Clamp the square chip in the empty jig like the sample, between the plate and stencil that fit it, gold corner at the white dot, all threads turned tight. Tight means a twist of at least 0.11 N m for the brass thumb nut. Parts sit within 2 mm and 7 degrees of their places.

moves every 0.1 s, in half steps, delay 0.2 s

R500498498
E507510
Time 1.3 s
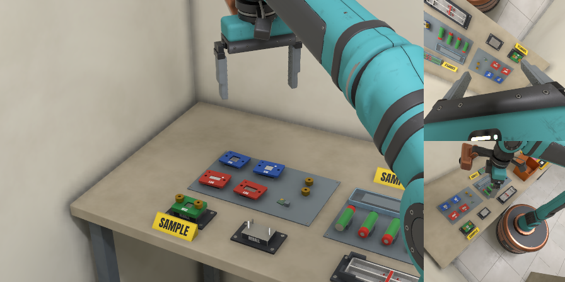C531 R516623500500600500403500475110

E525536
E548568
E567595
E574604
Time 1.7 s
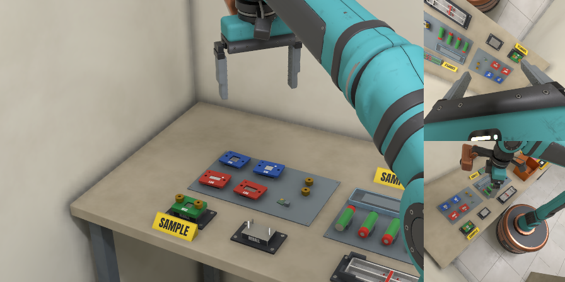C531 R515623500500600500403500475110

E565591
E543561
hold
hold
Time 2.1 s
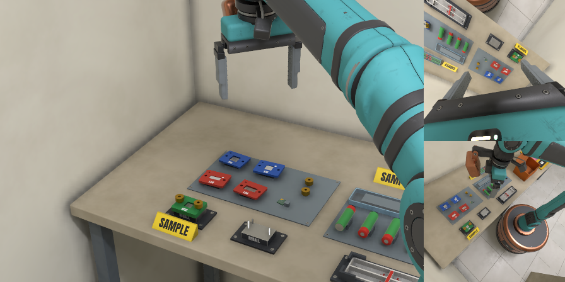C531 R515623500500600500403500475110

hold
hold
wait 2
R503514511502506500460
R506532526506510501460
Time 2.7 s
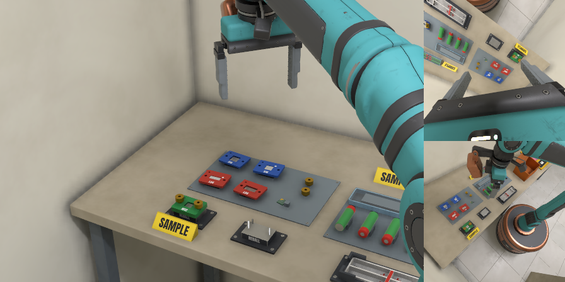C531 R515623500500600500403500475110

R508558549510518502468
R510576566514524503500
R513590578516530501500
R514596581516532500500
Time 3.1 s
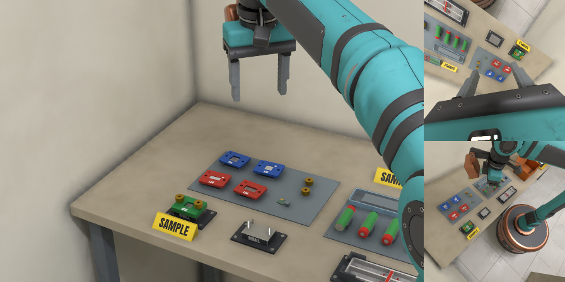C531 R517632507499600504401500485065

R515598584518534500500
R515598585518534499500
R516600586518534500500
R516598585518532499500
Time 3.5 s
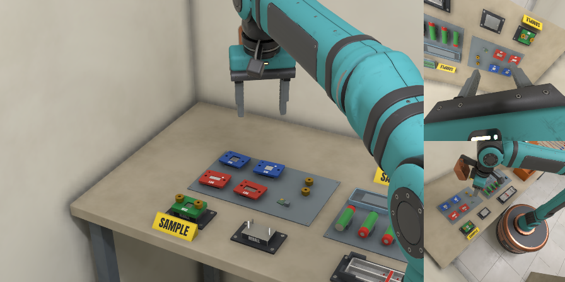C531 R519650522501599514400500505065

R517600585518532498500
R517598584519532495500
R517598584517532494500
R516594579517532494500
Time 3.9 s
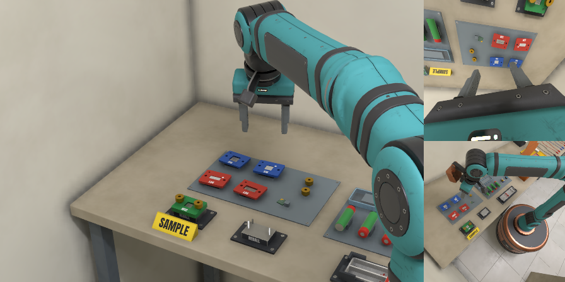C531 R521665536505597522402500522065

R515590569515528495500
R512580551513524495500
R508564529509516496500
R504548514505510498500
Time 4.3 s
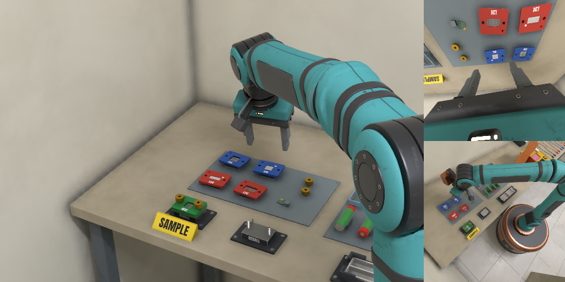C531 R524682549513595529408500540065

R502526504
R502512499502502499500
hold
hold
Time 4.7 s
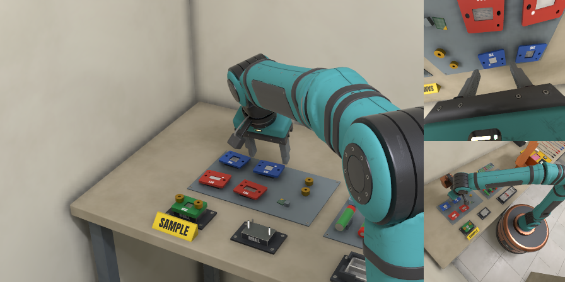C531 R525691552516594531411500545065

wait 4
R499496498
R501494497
hold
hold
hold
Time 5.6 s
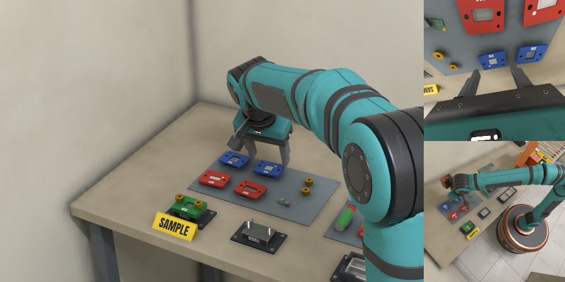C531 R525690552516593532411500545065

R499512498
R499524498
R499530498
R499522498
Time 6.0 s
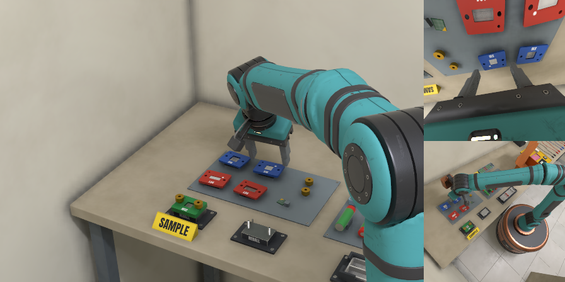C531 R525693552516594532411500545065

R501512497
R501504497
hold
hold
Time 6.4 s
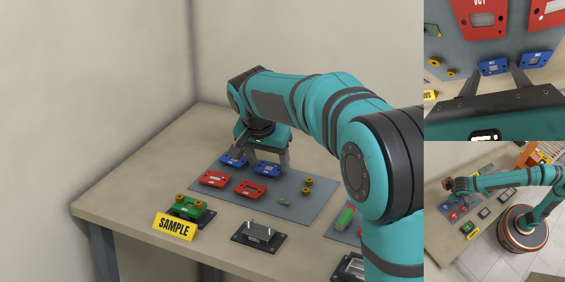C531 R525696552516593532411500545065

R501498497500500500479
hold
hold
hold
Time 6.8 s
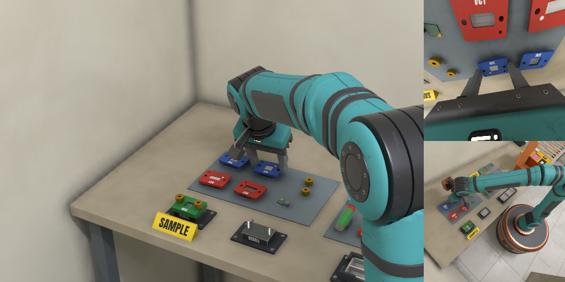C531 R525696552516593532411500545057

R500494500
R500480500
R500460496
R498444483500502500500
R495438464
R489452434500504500500
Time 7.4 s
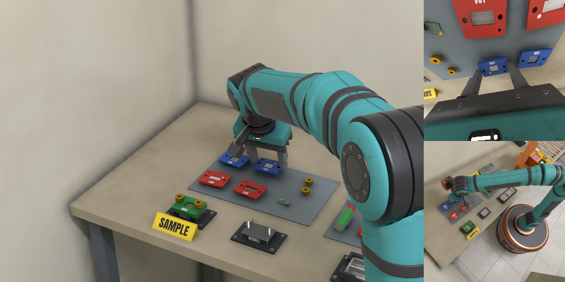C531 R525692552516594531411500545057

R484470405
R480486384500504500500
R480494377500504500500
R480498374500504500500
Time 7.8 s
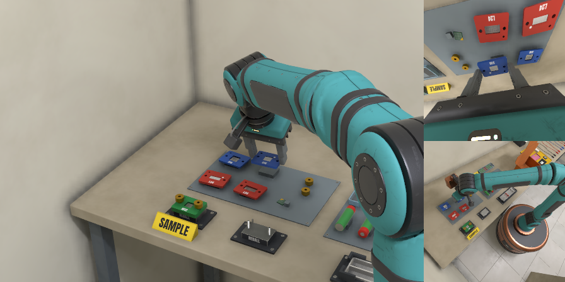C531 R522685537517593532412500547057

R479498375500504500500
R479498376498504501500
R481500380498504501500
R484506392498504501500
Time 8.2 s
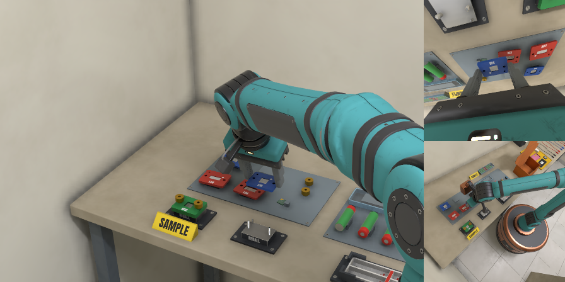C531 R519684518518593532413500549057

R486510409
R491518441
R496524470500502500500
R499520491
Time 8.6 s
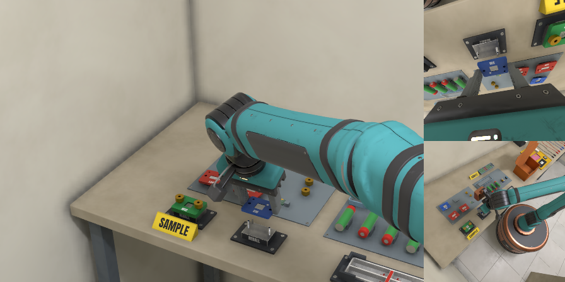C531 R516686500518593531414500551057

hold
hold
hold
hold
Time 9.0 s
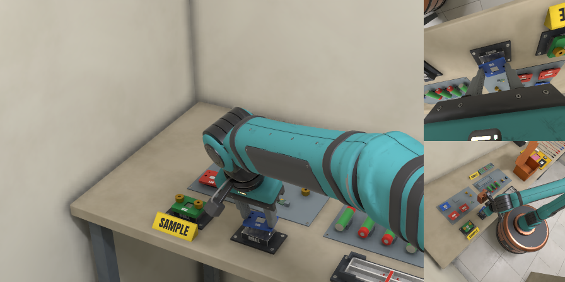C531 R515689498519593531414500552044

hold
hold
hold
hold
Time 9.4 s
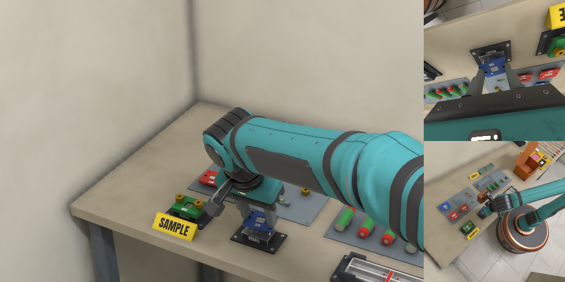C531 R516689498519593531414500552044

hold
R498484508500500500522
R495472522500502500500
R487470555
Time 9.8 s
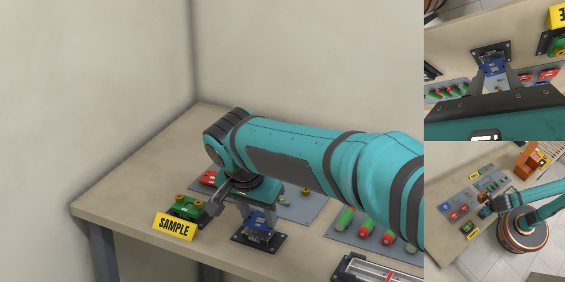C531 R515688499519593531414500552066

R479478585500504500500
R474488610
R472494621500504500500
R471496622
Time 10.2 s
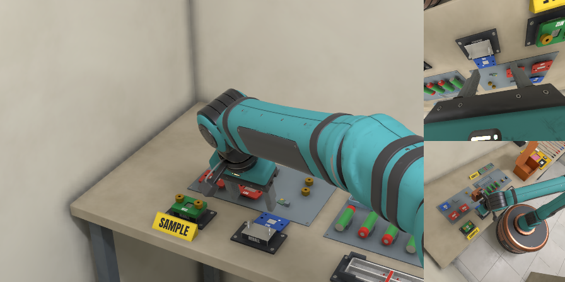C531 R512685511519593530415500553066

R470498624
R469498622501502502500
R470500622501504502500
R473506613
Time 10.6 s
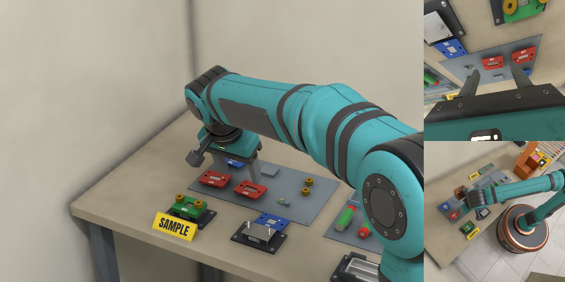C531 R506685536519594529416500555066

R477514596
R486522562502502499500
R493526529
R498520508
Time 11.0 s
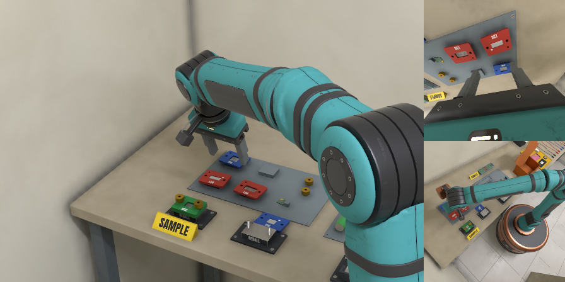C531 R502688552520594529417500556066

hold
hold
hold
hold
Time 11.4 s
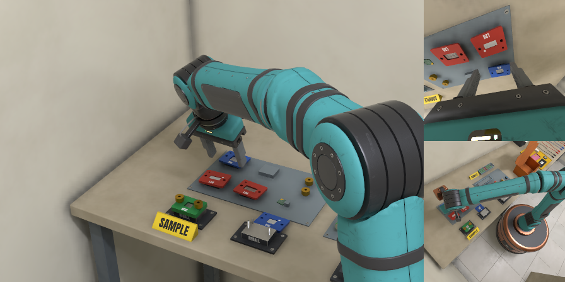C531 R502690552520593529417500556066

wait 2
R502480496
R507464488
R519462458498498501500
R536474425
R548486397
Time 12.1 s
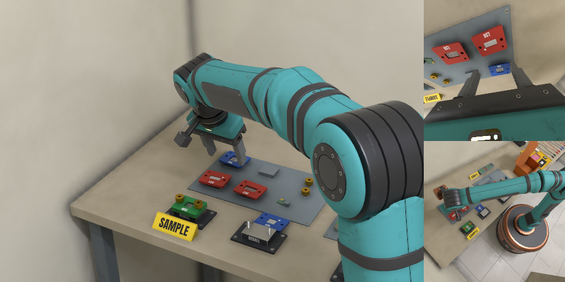C531 R503686550520593529417500556066

R554494387500498500500
R556496383498498501500
R555498381498498501500
R555500384498498501500
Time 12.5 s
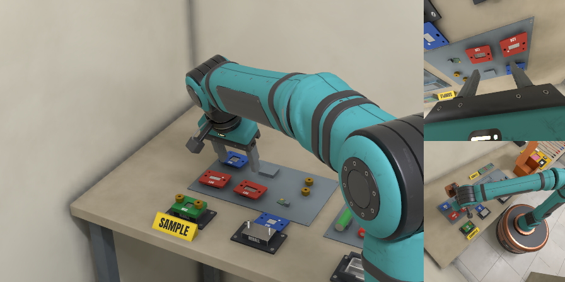C531 R512684531519594529417500555066

R550506391498498501500
R541522413
R530536436
R516544466
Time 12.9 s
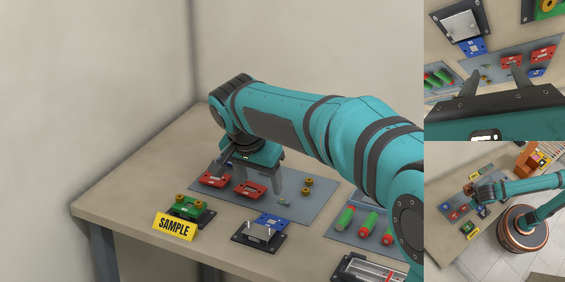C531 R521686512518594529416499554066

R508538483
R501524494
R501510497
hold
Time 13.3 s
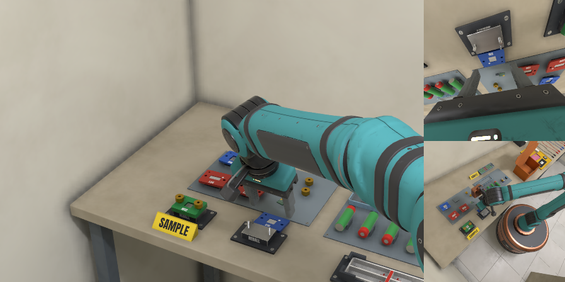C531 R523693508518594529416500554066

hold
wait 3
R499510498
R499522498
R501526497
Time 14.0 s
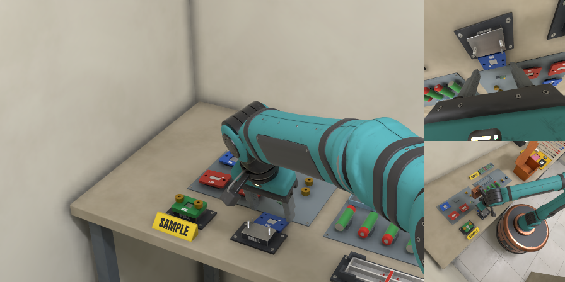C531 R523694508518594528416500554066

R502522499
hold
hold
hold
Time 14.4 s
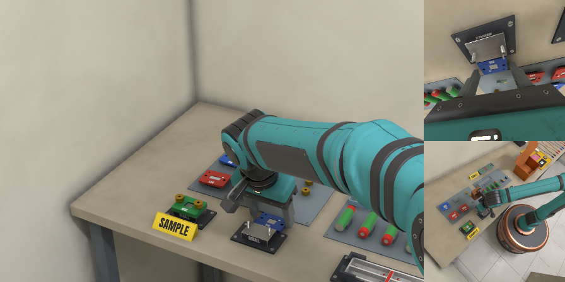C531 R523698508518594528416500554066

R501498497
hold
R501498497500498500478
hold
hold
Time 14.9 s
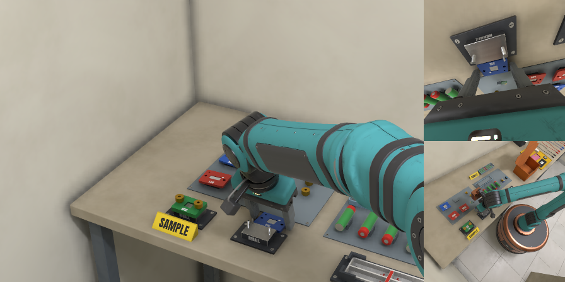C531 R523698508518594528416500554057

hold
R500494500
R500482500
R499466498
R501446497502500499500
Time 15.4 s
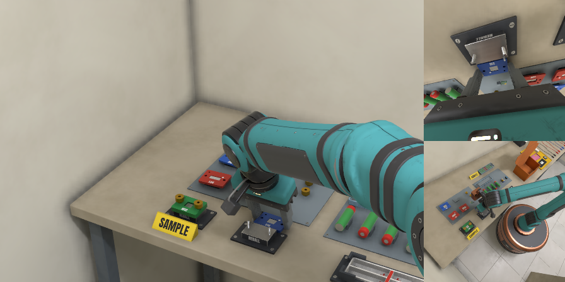C531 R523697508518594528415500553057

R497436492503500498500
R486440474507498496500
R471452454512498493500
R465478444514496491500
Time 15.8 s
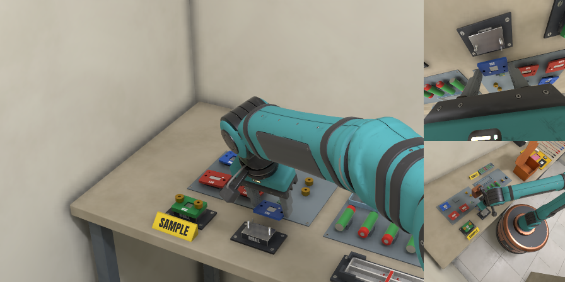C531 R521687506519593531415500553057

R466500448512498493500
R477518467509498495500
R490522483
R499516494
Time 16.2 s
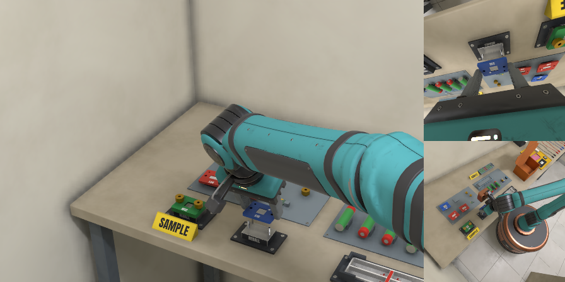C531 R516687498523590538414500552057

hold
hold
hold
hold
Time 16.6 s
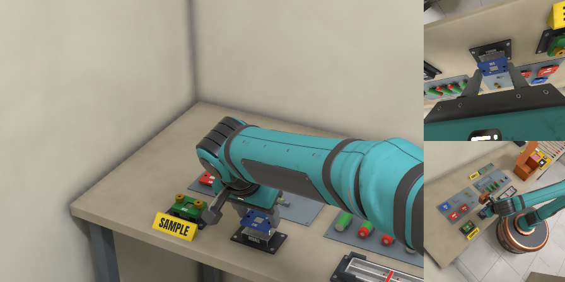C531 R516689498523590538414500552057

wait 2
R499506498501500502500
R499512498
R501518497
R501518497
R501520497
R501520497
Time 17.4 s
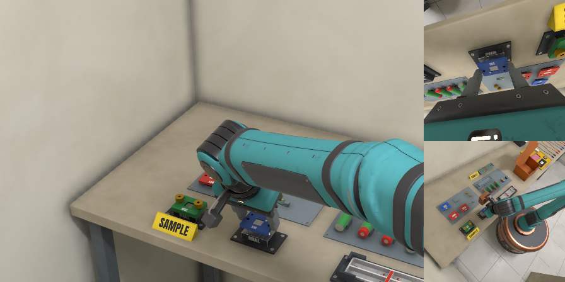C531 R515692498523590538414500552057

hold
hold
hold
R499500498500500500510
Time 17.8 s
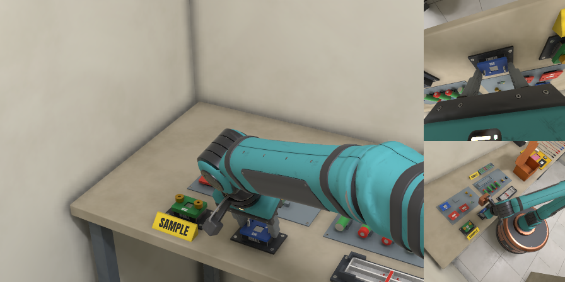C531 R516694498523589538414499552057

R499500498500500500509
hold
R502498499
R502494499
